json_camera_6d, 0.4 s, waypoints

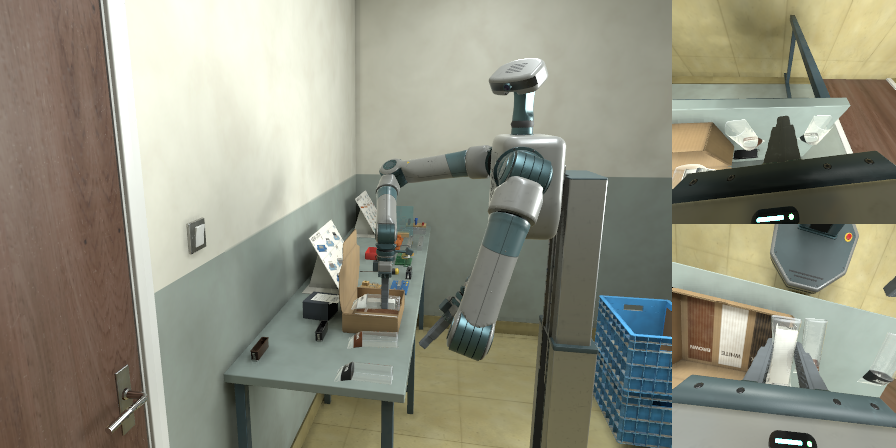R 179 289 1726, 1 98 20, -14 20 -97, 37. L 285 386 1526, -63 75 18, -2 21 -98, 0. Base. Camera 775, -1 -98 -21
{"right": {"position": [0.179, 0.289, 1.726], "rotation": [0.990, 0.024, -0.142, -0.144, 0.203, -0.968], "gripper": 0.037}, "left": {"position": [0.285, 0.386, 1.526], "rotation": [0.775, 0.622, 0.114, -0.025, 0.210, -0.977], "gripper": 0.000}, "base": [0.000, 0.000, 0.000]}

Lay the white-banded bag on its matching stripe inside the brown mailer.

{"right": {"position": [0.191, 0.271, 1.859], "rotation": [0.975, 0.038, -0.219, -0.222, 0.203, -0.954], "gripper": 0.028}, "left": {"position": [0.285, 0.385, 1.527], "rotation": [0.775, 0.622, 0.115, -0.025, 0.211, -0.977], "gripper": 0.000}, "base": [0.000, 0.000, 0.000]}
